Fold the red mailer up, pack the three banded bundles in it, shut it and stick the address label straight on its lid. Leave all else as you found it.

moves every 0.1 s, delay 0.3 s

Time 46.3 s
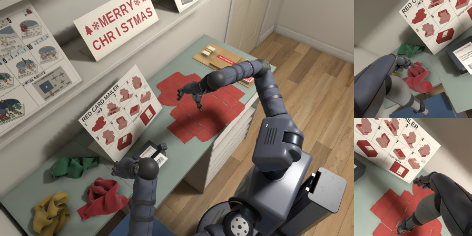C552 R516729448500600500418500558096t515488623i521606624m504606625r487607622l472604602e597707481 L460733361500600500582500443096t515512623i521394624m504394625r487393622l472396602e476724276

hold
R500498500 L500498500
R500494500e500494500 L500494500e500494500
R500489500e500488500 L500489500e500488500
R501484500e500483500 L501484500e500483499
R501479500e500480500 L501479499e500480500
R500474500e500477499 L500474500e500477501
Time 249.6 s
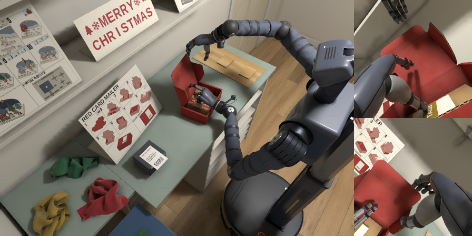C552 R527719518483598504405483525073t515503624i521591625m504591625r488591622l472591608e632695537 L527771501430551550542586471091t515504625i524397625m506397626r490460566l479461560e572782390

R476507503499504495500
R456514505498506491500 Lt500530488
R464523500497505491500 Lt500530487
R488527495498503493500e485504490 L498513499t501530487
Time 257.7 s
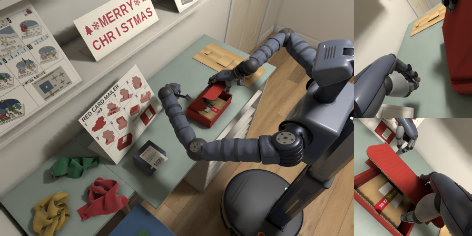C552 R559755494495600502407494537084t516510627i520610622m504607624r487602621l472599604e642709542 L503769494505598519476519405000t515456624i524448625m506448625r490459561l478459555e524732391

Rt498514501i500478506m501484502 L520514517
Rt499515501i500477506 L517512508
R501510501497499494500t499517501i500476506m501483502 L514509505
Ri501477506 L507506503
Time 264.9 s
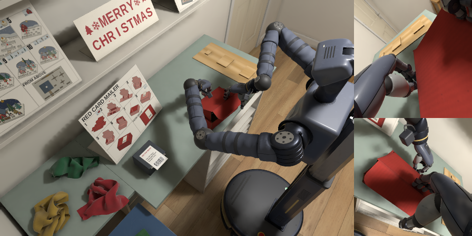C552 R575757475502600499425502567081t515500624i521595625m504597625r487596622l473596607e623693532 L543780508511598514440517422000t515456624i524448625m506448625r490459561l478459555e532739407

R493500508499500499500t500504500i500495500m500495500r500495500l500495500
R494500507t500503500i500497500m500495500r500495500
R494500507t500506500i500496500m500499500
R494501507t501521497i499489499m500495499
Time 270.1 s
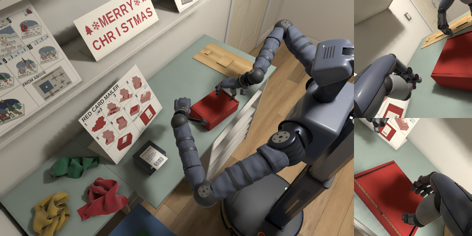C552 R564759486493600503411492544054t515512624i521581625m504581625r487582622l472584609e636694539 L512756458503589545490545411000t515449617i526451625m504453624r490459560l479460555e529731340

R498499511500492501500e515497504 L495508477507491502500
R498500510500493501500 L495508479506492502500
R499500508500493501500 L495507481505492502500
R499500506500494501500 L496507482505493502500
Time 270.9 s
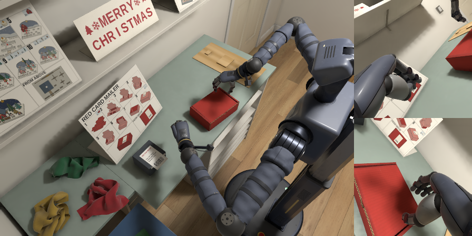C552 R563759496489599501402489518054t515512624i521581625m504581625r487582622l472584609e651694544 L506760435479576562512565425000t515450617i526451625m504453624r490459560l479460555e547726315

R498499514500488501500 L492511464510485504500
R498498515500487501500 L492512462511485505500
R498499515500487501500 L491513462511485505500
R497499516500487501500 L491513464510485504500
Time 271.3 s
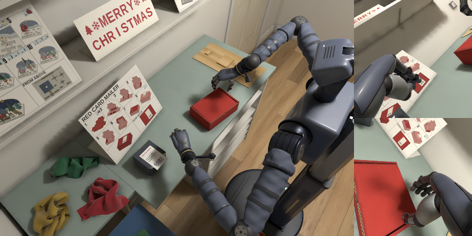C552 R562759500489599500401489506054t515512624i521581625m504581625r487582622l472584609e655693544 L503763425468568565518572433000t515450617i526451625m504453624r490459560l479460555e562739310

R497500516500487501500e505491499 L492512465510485504500e553540533
R497499516500488501500 L492512465511485505500e547536539
R497499515500488501500 L491512464511485505500e539532544
R497499515500487501500 L491512464511485504500
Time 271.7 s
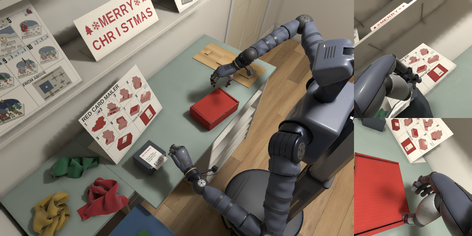C552 R561759506488599498402488487054t515512624i521581625m504581625r487582622l472584609e660691545 L498768408449555566527583451000t515450617i526451625m504453624r490459560l479460555e591763316

R498500512500490501500 L494509473509489503500
R499500506500495501500 L497504488
hold
L500501499500499500500
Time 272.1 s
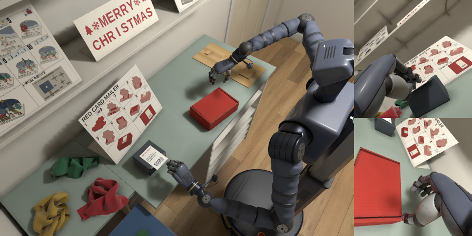C552 R559758513487599495406487469054t515512624i521581625m504581625r487582622l472584609e661691545 L494772392431541560529591472000t515450617i526451625m504453624r490459560l479460555e608777334

L500501500
hold
Rt500505500i500495500m500495500r500495500l500495500 L499500502t495508502i503493502m499493503r500500501
L496501504t495517503i504488502m499487503r500500502l500500502
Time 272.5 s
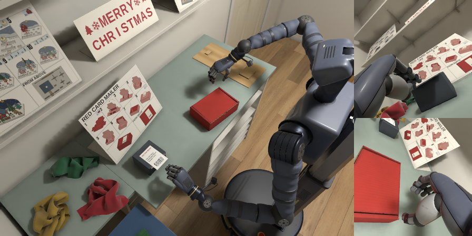C552 R559758514487599495408486465054t515512624i521581625m504581625r487582622l472584609e661693545 L493774389428537558529593477000t515450617i526451625m504453624r490459560l479460555e610779339

Rt500505500i500495500m500495500r500495499 L494502505t495525503i504484503m499482503r500501505l501502503
Rt500504500i500495500m500495500r500494499l500496500 L493502506t497523503i500484502m501483501
Rt500504500i500495500m500495500r500494500l500495500 L493502506t501514502i500486502r500501503l501501503
Rt500504500i500495500m500495500 L493502506t502505502i499490500r500500502
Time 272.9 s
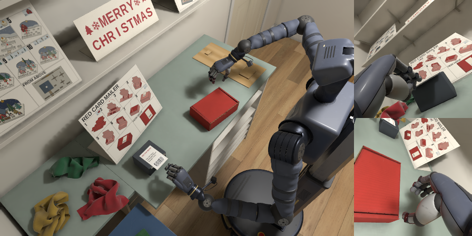C552 R559758514487599495408486465047t515515624i521577625m504577625r487579622l472580609e661693545 L492774390428537558529593477000t514454618i528446627m503448626r490459561l478460555e610779340

Rt500504500i500495500m500495500r500495500l500495500 L492502507t502501502i499493499m501499499
Rt500504500i500495500m500495500r500495500l500495500 L491501508t502499502i498496499m501500499
Rt500504500i500495500m500495500r500495500l500495500 L490501509i498500498
Rt500505500i500495500m500495500r500495500l500495500 L489501509i498503498m501500500e487500500
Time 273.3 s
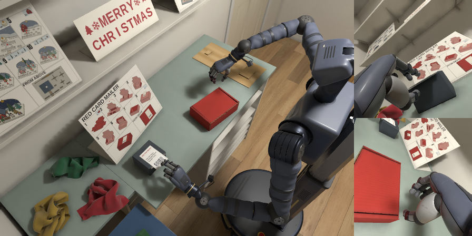C552 R559758514487599495408486465037t515520624i521572625m504572625r487572622l472575609e661693545 L489775392428537558529593477030t511476621i528431629m504431627r490460565l479461559e606780342

Rt500505500i500495500m500495500r500495500l500495500 L491501506t501499501e489500499
Rt500505500i500495500m500495500r500495500l500495500 L496500503e495500500
Rt500505500i500495500m500495500r500495500l500494500 Lt501499501e499500500
Rt500505500i500495500m500495500r500495500l500494500 L501500500t501499500i499500499m501501499
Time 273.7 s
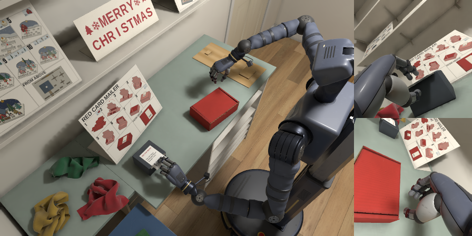C552 R559758514487599495408486465026t515524624i521566625m504566625r487566622l472569609e661693545 L485775396428537558529593477030t513476623i525430627m505431626r490459566l479461559e602781343

Rt500505500i500495500m500495500r500495500l500494500 Lt501499500
Rt500505500i500495500m500495500r500495500l500494500
Rt500505500i500495500m500495500r500494500l500494500 L500500499500501500500
R500499500t500505500i500495500m500495500r500494500l501494500 L501499499
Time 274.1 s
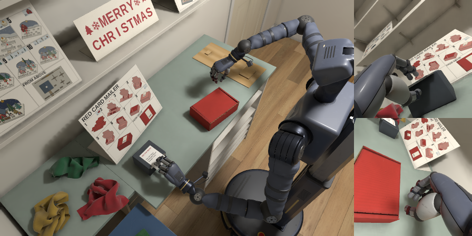C552 R559758514487599495408486465014t515530625i521560625m504560625r487560622l472562609e661693545 L484775397428537558529593477028t514475624i525432626m506432626r490459566l479461559e600781343

Rt500505500i500495500m500495500 L501499499
Rt500505500
Rt500505500
Rt500506498i500496498m500498499
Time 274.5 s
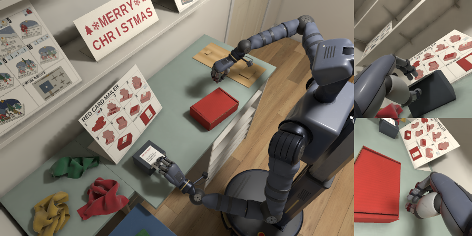C552 R559758514487599495407486465003t515536625i521554626m504554625r487553622l472555609e661693545 L484776397428537559529593477027t515474624i524432625m507432625r490459566l479461559e600781343

Rt502519492i499489495m500495497 Lt500498500i500503500m500504500
Rt502523490i499487494m500494497 Lt500497500i500504500
Rt502515494i499491496m500497498 Li500504500m500504500
Rt501505498i500496499m500499500 Lt500497500i500504500m500504500
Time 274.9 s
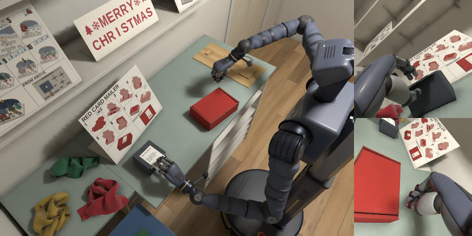C552 R559758514487599495407486465000t515540625i521551626m504550625r487551622l473552609e661693545 L484775397428537559529593477027t515474624i524432625m507432625r490459566l479461559e600781343

Rt501500499i500498499m500501500 Li500504500m500504500
Lt500497500i500504500m500504500
Li500505500m500505500
Rm500499500 Lt500497500i500505500m500505500
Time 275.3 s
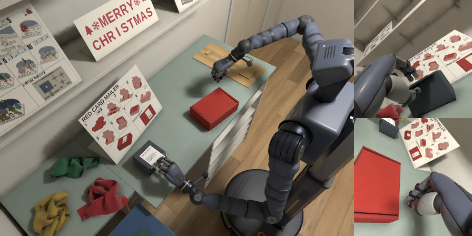C552 R559758514487599495407486465000t514544623i521551626m504549624r487551622l473552609e661693545 L484775397428537559529593477019t515471624i524436625m507437625r490459566l479461559e600781343

Lt500497500i500505500m500505500
Ri499498500 Lt500497500i500505500m500505500
Lt500497501i500505500m499500500
Lt500497501i499500500m500499500
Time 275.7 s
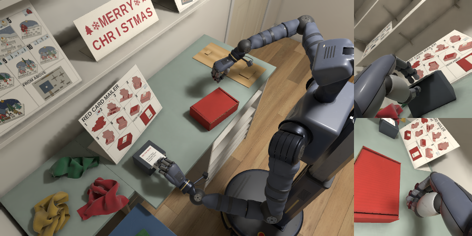C552 R559758514487599495407486465000t515541623i522551625m504550624r487551622l473552609e662693545 L484775397428537559529593477011t515468624i524442625m507443625r490459566l479461559e600781343

Rt500503500 Lt500496500
Lt500494500
Lt500494500
Lt500495500i500501500
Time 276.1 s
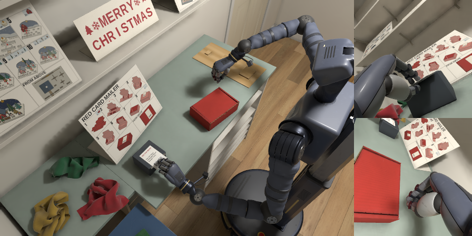C552 R559758514487599495408486465000t515541623i521551626m504549625r487551622l473552609e661693545 L484775397428537559529593477005t515465625i524445626m506444626r490459566l479461559e600781343

Ri500497499 Lt500498499i500503499m499502499
Lt501493497i499506498m499505498r500500498l500499499
Lt502487494i499509497m499508496r500500497l500500497
Lt502485493m500508496
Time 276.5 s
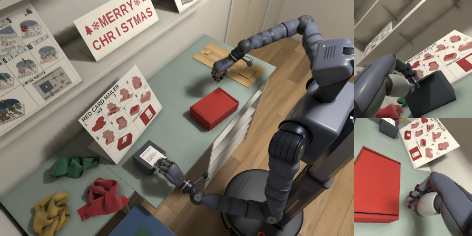C552 R559758514487599495408486465000t514541624i521551626m504549625r487551622l473552609e661693545 L484775396428537559529593477001t515459625i523443626m507443626r490459566l479461559e600781343

Li498509497m500508496r500500497l501500497
Lt501486495r500500497l501499497
hold
Lr500500497l500500498
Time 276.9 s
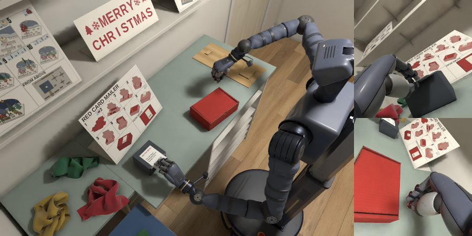C552 R559758514487599495407486465000t514541624i522551626m504549625r487551622l473552609e661693545 L484775397428537559529593477000t516457623i524445625m506445625r490460563l479461557e600781343

Rt501504499i499497499 Lr500500497l500500498
L501500499
L507493494t501487494r500499497l500499498
Rt501503499i500497499 L515484488
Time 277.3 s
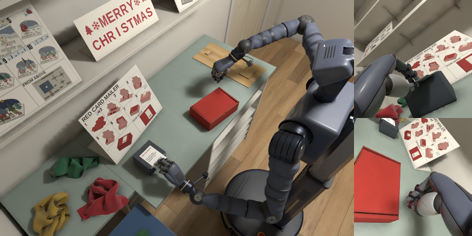C552 R559758514487599495408486465000t514541624i522551626m504549625r487551622l473552609e661693545 L484775397428537559529593477000t515457624i523445626m507445625r490460560l479460554e600781343

L523474481
L526469480
L527470486m499507497r499499499l500499499
L526474496
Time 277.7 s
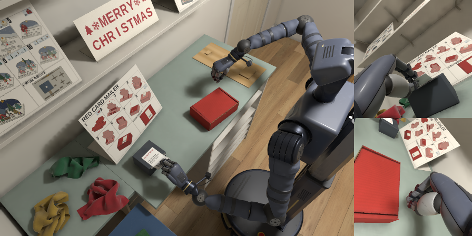C552 R559758514487599495407486465000t515542624i521551626m504549625r487551622l473552609e662693545 L488771393428537559529593476000t515457623i523446625m507446624r491459557l479460552e603780340

L527482513e521490491
L529489529
L531493539
L531494544
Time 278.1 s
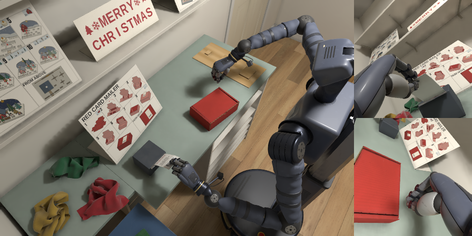C552 R559758514487599495408486465000t515541624i522551626m504549625r487551622l473552609e661693545 L500759389428537558529593476000t515457623i523446625m506446624r490458556l478459551e613773330

R500500500 L531495546
L531495546500500500500
L531495545
L531495545
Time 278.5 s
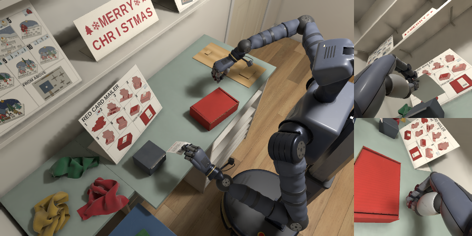C552 R559758514487599495407486465000t515541624i522551626m504549625r487551622l473552609e661693545 L513756406428537558529593477000t515457623i523446625m506446624r490458556l478459551e621773333

L531495545
L531495545e508508523
L531495545e512507530
L530496546e514505532
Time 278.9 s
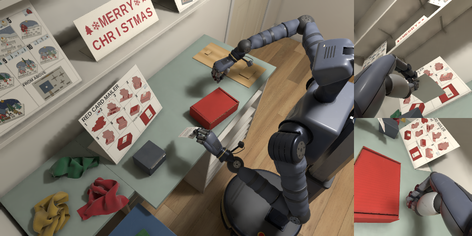C552 R559758514487599495407486465000t515541624i522551626m504549625r487551622l473552609e661693545 L527754426428537558529593477000t515457623i523446625m506446624r490458556l478459551e626775340

L529498545500502500500e509504528
L527499544500503500500t502488495i499508496r500499500e499506521
L524502542500505500500e484509511
L522504541500506500500e470512505
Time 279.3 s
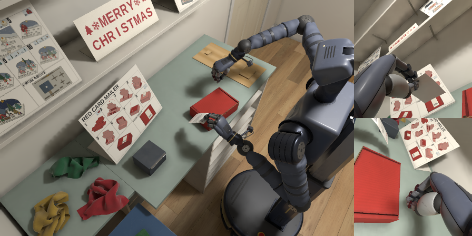C552 R559758514487599495408486465000t515541624i522551626m504549625r487551622l473552609e661693545 L540752446428537558529593477000t515457623i523446625m506446624r490458556l478459551e632778353

L520506540500507500500e459514503
L519507539500508500500e454514506
L518508539500508499500e453512510
L517508537500507499500e456508514
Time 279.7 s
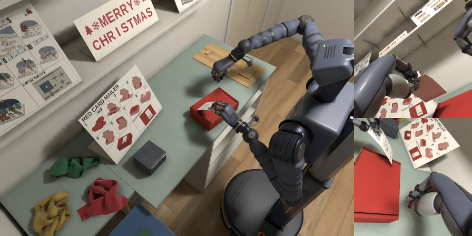C552 R559758514487599495408486465000t515541624i522551626m504549625r487551622l473552609e661693545 L550752465431537563527593475000t515457623i524447625m506446625r490457556l478459551e626782360

L511505523500505500500e472504509
Rt500503499 Le490501503
hold
hold
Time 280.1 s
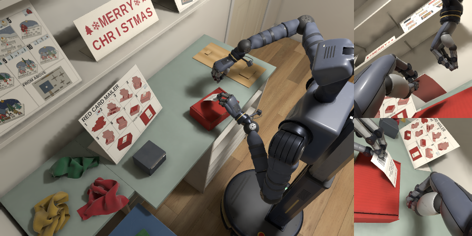C552 R559758514487599495407486465000t515541624i522551626m504549625r487551622l473552609e661693545 L558755481438537569525593472000t515457623i524447625m506446625r490457556l478459551e607787364

hold
hold
R494503485502497496500 L503512498499498501500e490500494
R488506470504493492500 L507522496498496502500e479499489
